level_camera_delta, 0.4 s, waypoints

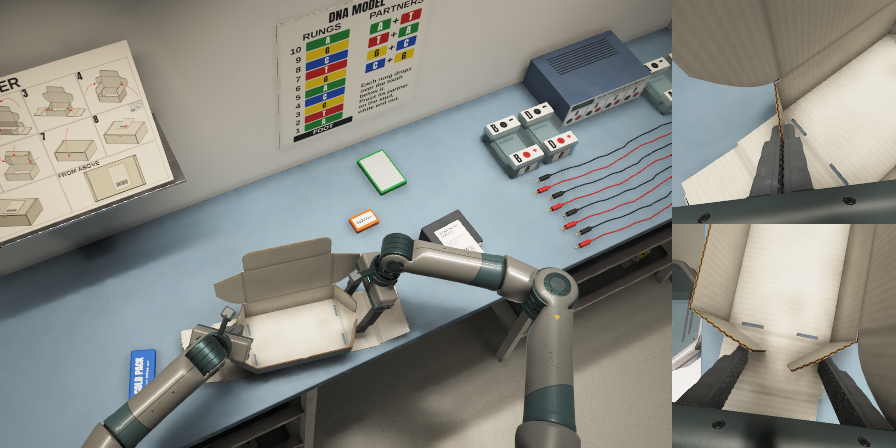R 123 1645 767, -30 95 -10, -31 0 95, 87. L -157 1648 713, 16 80 58, 96 0 -26, 2. Base. Camera 1685, 4 85 52, 100 -5 0

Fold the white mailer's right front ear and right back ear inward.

R451513484503500488460 L500502500499500501498 B500500500
